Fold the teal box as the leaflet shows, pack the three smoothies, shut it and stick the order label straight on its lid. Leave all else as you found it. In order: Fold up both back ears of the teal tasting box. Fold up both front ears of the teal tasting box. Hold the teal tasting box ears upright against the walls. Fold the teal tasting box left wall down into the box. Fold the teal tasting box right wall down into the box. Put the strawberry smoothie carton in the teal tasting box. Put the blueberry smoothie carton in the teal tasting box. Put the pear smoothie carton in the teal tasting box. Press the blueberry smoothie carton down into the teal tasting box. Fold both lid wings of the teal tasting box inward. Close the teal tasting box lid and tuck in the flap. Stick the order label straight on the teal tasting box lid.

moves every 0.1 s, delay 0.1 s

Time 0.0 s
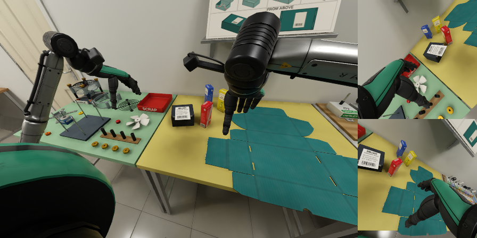C538 R532557321499600500553500585096t515488623i521606624m504606625r487607622l472604602e590521251 L444553356500600501447501415096t515512623i521394624m504394625r487393622l472396602e394565291 E532532

hold
R500497499 L500497499
R499490499e498485496 L499490499e503495502
R499481499e497473493 L499481499e505488502
R499472499501500500500e495464491 L499473499501500499500e505480501
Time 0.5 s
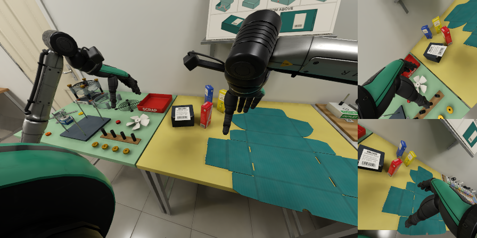C538 R532556321499600500553500585096t515488623i521606624m504606625r487607622l472604602e590521251 L444553356500600501447501415096t515512623i521394624m504394625r487393622l472396602e394567292 E532532

R500471498e495465491 L500471498e503476502
R501472499e496468492 L500472499e502476502
R501475501e496471494 L500475500e502476502
R501479501500500500500e496474495 L501479501e501478500
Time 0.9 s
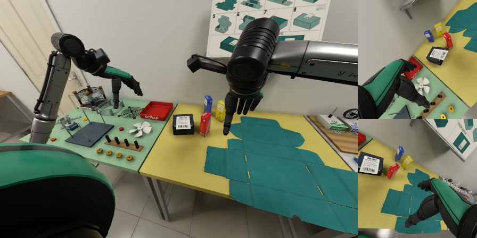C536 R535556324499600501553499585096t515488623i521606624m504606625r487607622l472604602e590518252 L446552360501600501446502416096t515512623i521394624m504394625r487393622l472396602e398569297 E532532

R500481500e497476496 L501481501e501480499
R500480500e497476496 L500480500e502480500
R500480500e497476496 L500479500e503480500
R501482500e497476496 L500482500500500501500e503482499
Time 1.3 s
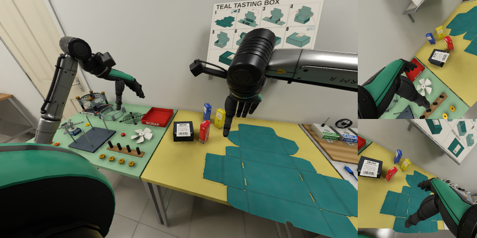C534 R536557327500600501553499585096t515488623i521606624m504606625r487607622l472604602e591517252 L448554363501600501446501416096t515512623i521394624m504394625r487393622l472396602e400570300 E532532

R501487500e498479497 L501487501e504485498
R501494501e499487498 Le504493499
hold
R500502500499500500500
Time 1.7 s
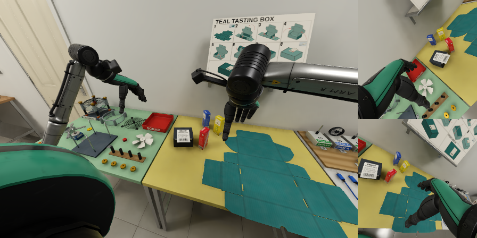C533 R538560329500600501553499585096t515488623i521606624m504606625r487607622l472604602e591517253 L450557365500600501446501416096t515512623i521394624m504394625r487393622l472396602e403571301 E532532

hold
R500498500
hold
B501497502
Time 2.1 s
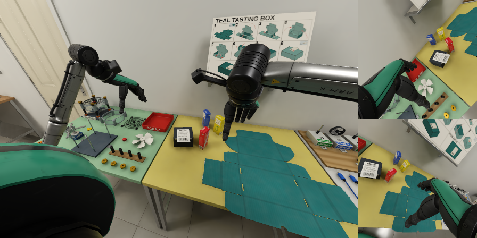C533 R538560329500600500553500585096t515488623i521606624m504606625r487607622l472604602e591516252 L450557365500600501446501416096t515512623i521394624m504394625r487393622l472396602e403571301 E532532

B503489506
B506477513
B509464521
B513453528
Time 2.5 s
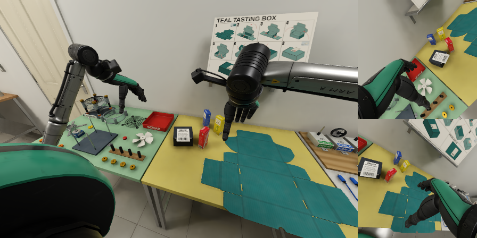C533 R538560329500600500553500585096t515488623i521606624m504606625r487607622l472604602e591516252 L450557365501600501446501416096t515512623i521394624m504394625r487393622l472396602e404571301 E532532

B516444533
B518438536
B519434539
B519433540
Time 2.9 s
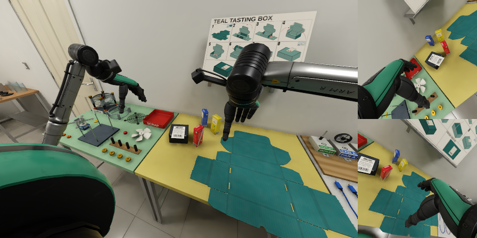C533 R538560329500600500553500585096t515488623i521606624m504606625r487607622l472604602e588516253 L450557365500600501446501416096t515512623i521394624m504394625r487393622l472396602e401571304 E532532

B519434540
B518437538
B516442534
B514450529
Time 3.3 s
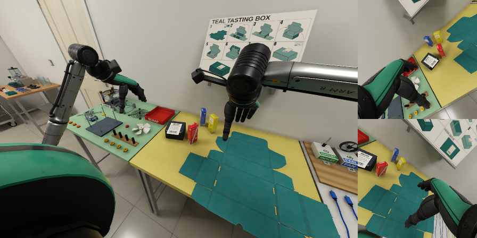C533 R538560329499600500553500585096t515488623i521606624m504606625r487607622l472604602e588516253 L450557365500600501446501416096t515512623i521394624m504394625r487393622l472396602e401571304 E532532

B511461523
B508473517
B503486509
hold
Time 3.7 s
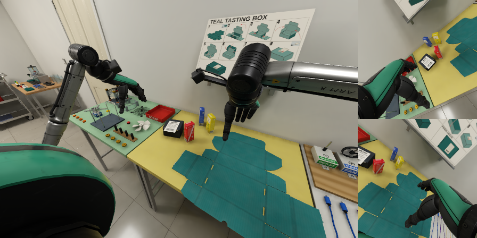C533 R538560329499600500553500585096t515488623i521606624m504606625r487607622l472604602e589516253 L449556365500600501446501416096t515512623i521394624m504394625r487393622l472396602e402571302 E532532

hold
hold
hold
hold
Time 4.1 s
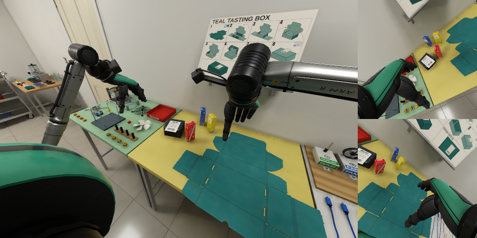C533 R538560329500600500553500585096t515488623i521606624m504606625r487607622l472604602e592516252 L450557365500600501446501416096t515512623i521394624m504394625r487393622l472396602e404571301 E532532

hold
hold
hold
hold
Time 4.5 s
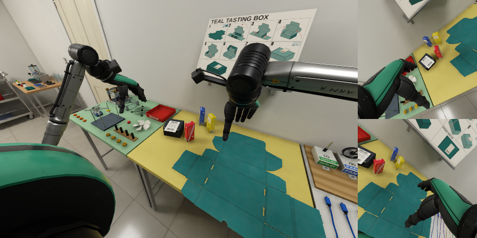C533 R538560329499600500553500585096t515488623i521606624m504606625r487607622l472604602e590516252 L450557365500600501446501416096t515512623i521394624m504394625r487393622l472396602e403571301 E532532

E490505
E465518
E431535
E402549
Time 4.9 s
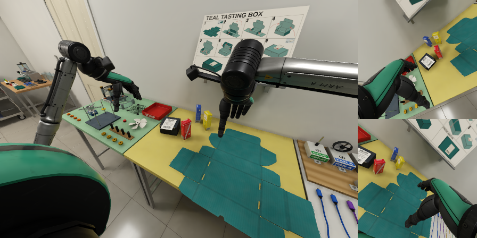C535 R531559332500600500548500588096t515488623i521606624m504606625r487607622l472604602e589516258 L441556362500600501452501412096t515512623i521394624m504394625r487393622l472396602e399571295 E529533

E390555
E401550
E430536
hold
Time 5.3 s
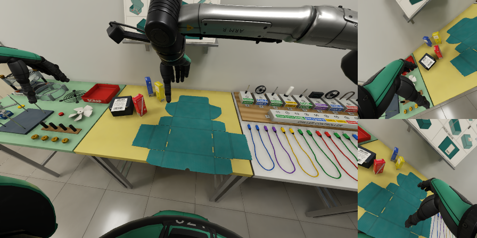C547 R487555338500600500508500600096t515488623i521606624m504606625r487607622l472604602e569511294 L392552329500600501491501400096t515512623i521394624m504394625r487393622l472396602e380566251 E505545

hold
hold
hold
hold
hold
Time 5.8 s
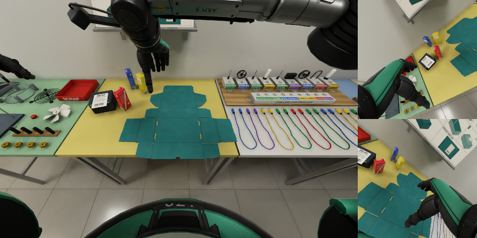C550 R477554337500600500499500600096t515488623i521606624m504606625r487607622l472604602e563510301 L383551320500600501500501400096t515512623i521394624m504394625r487393622l472396602e379565241 E500548

hold
R500501499
R499503498497500502500
R498507495494499505500
R497511492490499508500
R495515488486499510500e510513502
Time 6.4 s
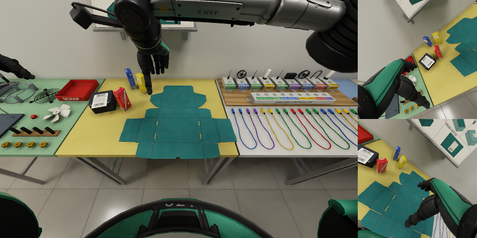C550 R476556336495600495498505600096t515488623i521606624m504606625r487607622l472604602e564512302 L383551320500600501500501400096t515512623i521394624m504394625r487393622l472396602e379565241 E500548

R494517484483500513500e514514501
R492516481479500517500e515518501
R490515477476501521500e521524500
R489511476473503524500e522528499
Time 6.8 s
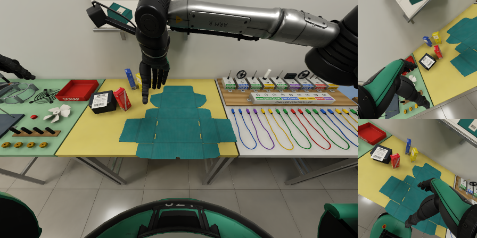C550 R473562329480594474495526597096t515488623i521606624m504606625r487607622l472604602e569518302 L383551320500600501500501400096t515512623i521394624m504394625r487393622l472396602e379565241 E500548

R489506475470505526500e524532497
R490498478467508529500e526533494
R492492482465511532500e527535491
R496484490463514534500e532535486
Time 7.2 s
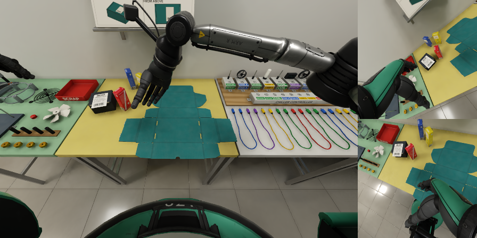C550 R467563319449565443485558580096t515488623i521606624m504606625r487607622l472604602e578530301 L383550320500600501500501400096t515512623i521394624m504394625r487393622l472396602e379565241 E500548

R502478500461518535500e532538482
R511475514459523535500e532538478
R522476529458527534500e533537473
R534482543457532533500e533535468
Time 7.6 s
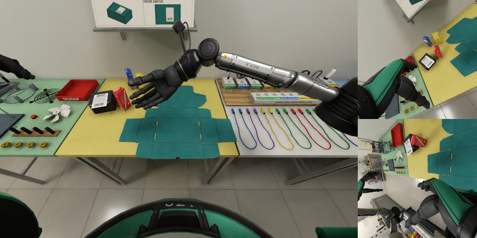C550 R467552318419501442467582547096t515488623i521606624m504606625r487607622l472604602e590544295 L383551320500600501500501400096t515512623i521394624m504394625r487393622l472396602e379565241 E500548

R547492555455536532500e533531464
R562508564454539529500e532527460
R577527567453541526500e531522457
R590547563452543522500e530516454
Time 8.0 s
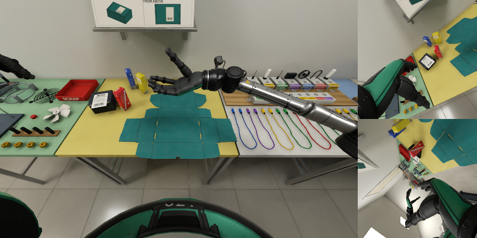C550 R488547345420442511443581514096t515488623i521606624m504606625r487607622l472604602e603556281 L383551320500600501500501400096t515512623i521394624m504394625r487393622l472396602e379565241 E500548

R599564553451545518500e528509454
R601574540451544515500
R596573528454542514500
R585565519458538514500e511501477
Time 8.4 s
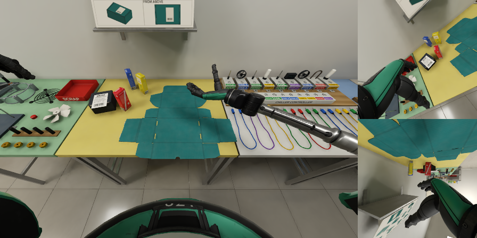C550 R527574368463461584429570501096t515488623i521606624m504606625r487607622l472604602e614560264 L383551320500600501500501400096t515512623i521394624m504394625r487393622l472396602e378565241 E500548

R570554513462534515500e505504486
R556548507463530515500e501505493
R545541502465527516500e499505497
R533538494466523516500e497505500
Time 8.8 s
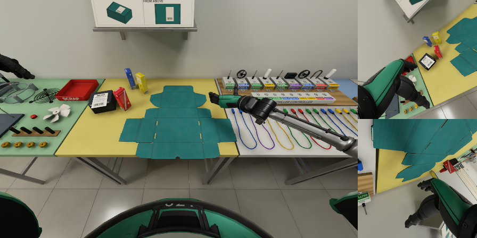C550 R556597373508508599417555503096t515488623i521606624m504606625r487607622l472604602e617560257 L383550320500600501500501400096t515512623i521394624m504394625r487393622l472396602e378565241 E500548

R522533488467520517500e497506501
R511525486469516518500e496506504
R500519486472512519500e494507506
R491510488475509519500e493507508
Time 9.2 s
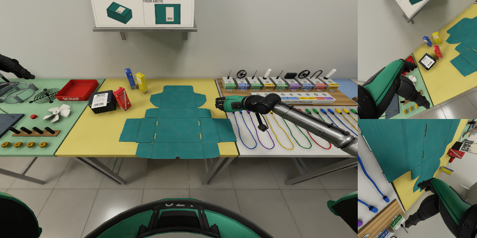C550 R564611368524554581407535504096t515488623i521606624m504606625r487607622l472604602e616562258 L383550320500600501500501400096t515512623i521394624m504394625r487393622l472396602e378565241 E500548

R484502489477506520500e492507509
R479496489479503520500e491508510
R477490490481501519500
R478488491484499518500
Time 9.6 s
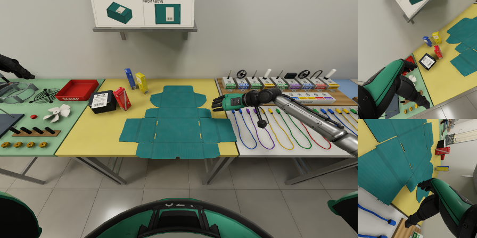C550 R557613362510581558401510503096t515488623i521606624m504606625r487607622l472604602e613565261 L383551320500600501500501400096t515512623i521394624m504394625r487393622l472396602e379565241 E500548

R479486491486498516500
R481486492488498515500
R483486493490498513500
R487488494492498511500
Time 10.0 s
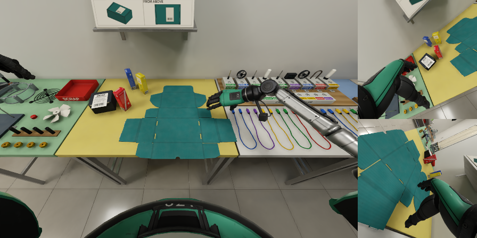C550 R548608358490590542401489501096t515488623i521606624m504606625r487607622l472604602e610567264 L383551320500600501500501400096t515512623i521394624m504394625r487393622l472396602e379565241 E500548

R490489495494498508500
R493492496496498506500
R495494498498499504500
hold
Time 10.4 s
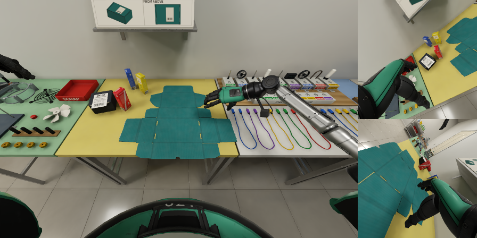C550 R544604356479592534402478499096t515488623i521606624m504606625r487607622l472604602e609568266 L383551320500600501500501400096t515512623i521394624m504394625r487393622l472396602e379565241 E500548

hold
hold
R500501501t500501500i500499500m500499500r500499500l500499500 L504503502500502500500t500499500i500501500m500501500r500501500l500501500
R500501502t500502501i500498501m500497500r500497500l500498501 L508507506501505501500t500498501i500502501m500503500r500503500l500502501e499500496
R500502503t500506502i500496501m500496500r500497500l500498501 L515514511502510502500t500494502i500504501m500504500r500504500l500502501e500502496
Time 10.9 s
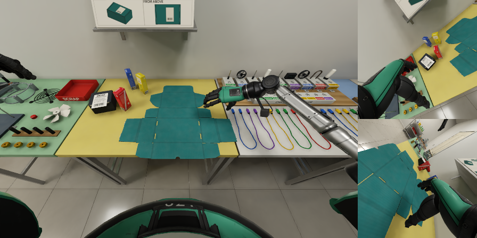C550 R544604356478591534403477499096t515489623i521605624m504606625r488606622l472603603e608568266 L384551320500600501499501400096t515511623i521395624m504394625r487394622l472397603e379565241 E500548

R501502504t500505501i500495501m500498500l500500501 L521519515502514503500t500495501i500505501m500502500r500502500l500500501
R501503505i500498501r500496500l500497502 L526523518503517503500i500502501r500504500l500503502
R500503506t500507501i500497501m500499500r500494500l500495503 L527524520503518503500t500493501i500503501m500501500r500506500l500505503
R500504506t500501500i500498500m500498500r500499500l500499501 L527525520504518503500t500499500i500502500m500502500r500502500l500501501
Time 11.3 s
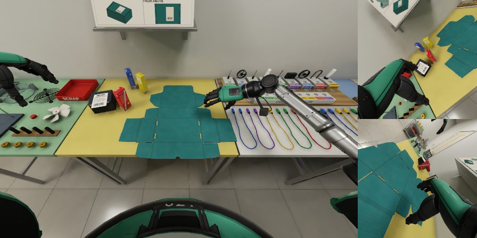C550 R544604358479591534403477499093t515494625i521601626m504603625r488603622l472602604e607568267 L391558326496600504482503402092t515506625i521399626m504397625r488398622l472398604e379567240 E500548

R500504506t500504500i500496500m500495500r500495500l500497502 L527525520504518502500t500496500i500504500m500505500r500505500l500503502
R500503506m500495500r500495500l500496502 L527525519504518502500m500505500r500505500l501504502
R500503506i500497499m500495500 L526524519505518502500i500503499m500505500
R500503506t500503500i500497500m500495500r500495500l501497501 L526524519505518502500t500497499i500503499m500505500r500505500l500503501
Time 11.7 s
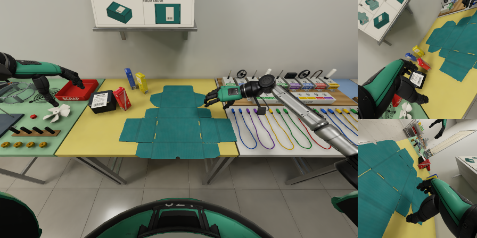C550 R544606360479591534403477499083t515499625i521596626m504598625r488595622l472596607e605569269 L403569335494599511455507411083t515501625i521404626m504402625r488405622l472404607e381569242 E500548

R500504506t500503500i500496500m500495500r500495500l501496502 L527525519505518501500t500497500i500504500m500505500r500505500l500504502
R500503506t500503500i500495500m500495500r500495500 L526525519505518501500t500496500i500506500m500505500r500505500
R500503506t500503500i500494500m500495500r500495500l500495502 L526525520505518501500t500495500i500506500m500505500r500505500l500506502
R500503505t500503500m500495500r500495500l500495501 L526524520505518501500i500505500m500505500r500505500l500505501
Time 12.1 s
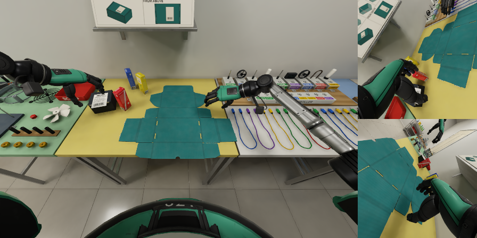C550 R544607363479591534403477500074t515502625i521591626m504592625r488589622l473591609e604570271 L414579343495598519434511425073t515497625i521410625m504408625r488411622l472408608e383572245 E500548

R500503505t500506500i500496500m500495500r500495500l500496500 L526524519505517500500t500496500i500505500m500505500r500505500l500506501
R500503506t500508500i500496500m500495500r500495500l500497500 L526524519505517500500t500496500i500506500m500505500r500504500l500504500
R500503506t500505500i500496500m500495500r500495500l500496500 L526524519505517500500t500496500i500505500m500505500r500505500l500504500
R500504506t500503500i500496500m500495500r500495500l500496500 L525524520505518500500t500496500i500505500m500505500r500504500l500504500
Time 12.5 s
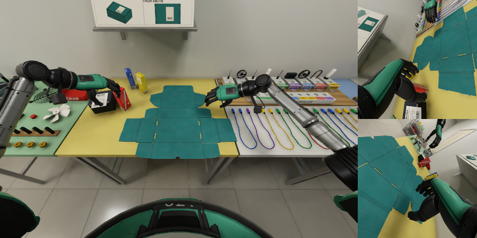C550 R544609365478591534403477499061t515509625i521585626m504585625r488583622l473585609e602570272 L424589351499597526418514444061t515492624i521417625m504415625r488417622l472416609e388576252 E500548

R500504506t500503500i500496500m500495500r500495500l500496500 L525525520505518499500t500496500i500505500m500505500r500505500l500504500
R500503506i500495500m500495500r500496500l500496500 L525525520505517499500t500496500i500505500m500505500r500505500l500504500
R500503506t500506500i500493500m500495500r500495500l500496500 L526525519505517499500t500493500i500505500m500505500r500505500l500504500
R501503506t500509500i500495500m500495500r500495500l500496500 L526524521505518498500t500496500i500505500m500505500r500505500l500504500
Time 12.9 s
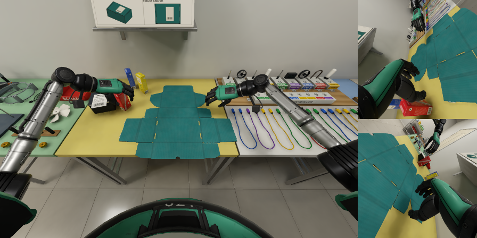C550 R544610368478591534403477499052t515513625i521580626m504579625r488577622l473580609e600571274 L435599360507595531407518467050t515487624i521423625m504421625r488423622l472421609e395579260 E500548

R501503506t500506500i500494500m500495500r500495500l500496500 L527523522505519498500t500494500i500505500m500505500r500505500l500504500
R500503506t500504500i500494500m500495500r500495500l500496500 L527523522505519498500i500505500m500505500r500505500l500504500
R500505506t499504500i500494500m500495500l500496500 L524525519505517498500t500496500m500505500l500504500
R500514504t500502500i500498500m500499500l500497500 L515528512503511499500t500496500m500504500
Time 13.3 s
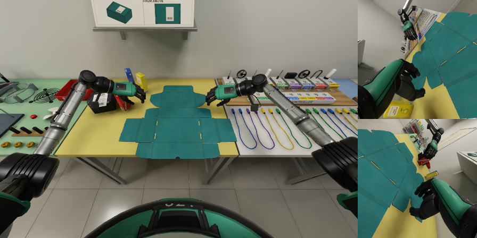C550 R544612370478591534403477499038t516520625i521572626m504573625r488571622l473574609e598571276 L446608368518592534403522493037t516481624i521429625m504427625r488429622l472426609e405580271 E500548

R500523501500500499500t500510498i500495499m500498499 L506531505t500498500m500501500
R499530499t500503500i500499500m500498500 L500532500t500492498i500505499m500502499
R500530499t500504499i500497499m500499500 L499531499t499498500i500501500m500501500
R500524499t500498500i500501500m500499500 L499523499t500497500i500501500
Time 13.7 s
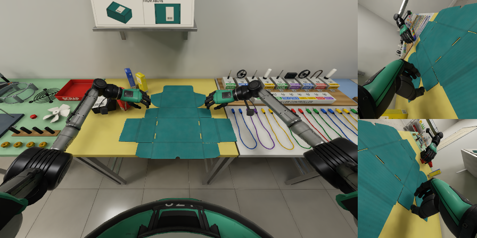C550 R544621371479592534402478500028t515526624i521568625m504570625r488570622l473572609e595573277 L449621371521592534402522500028t516475624i521433625m504431625r488430622l472428609e411581275 E500548

R501515499t500498500 L500515500t500494499i500502500m500502500
R501507500 L500507500t500501500i500498500m499500500
Lm500499500
Ri500501500
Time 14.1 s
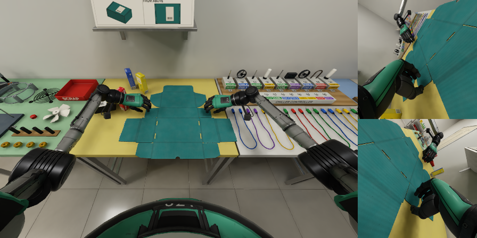C550 R544627371479592534402478500030t515525624i521569625m504570625r488570622l473572609e592576277 L449627371521592534402522499026t515473624i521432625m504432625r488430622l472428609e413582275 E500548

hold
hold
R498502500 L501503500
R496505502 L503509501
R494508503 L504512502
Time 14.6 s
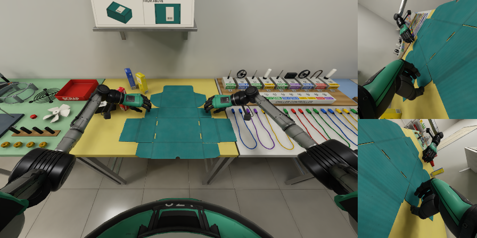C550 R544627371479592534402478500030t515524624i521569625m504570625r488570622l473572609e592576277 L449627371520592534402522499030t515476624i521430625m504430625r488430622l472428609e413582275 E500548

R496507503 L503510502
R496506501500499500500 L503506501
R496505499 L504504500
R494504499 L505504500
